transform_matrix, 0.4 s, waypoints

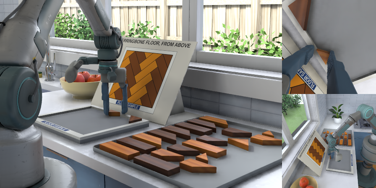R 461 445 32, -1 0 -100, -85 52 1, 44. Base. Camera -115 -853 379, 47 86 -20, 88 -48 -1
matrix: -0.523 -0.852 -0.010 0.461 -0.852 0.523 0.001 0.445 0.005 0.009 -1.000 0.032; gripper: 0.044
base: 0.000 0.000 0.000

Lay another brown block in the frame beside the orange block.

matrix: -0.530 -0.848 -0.012 0.460 -0.848 0.530 -0.005 0.446 0.011 0.008 -1.000 0.038; gripper: 0.043
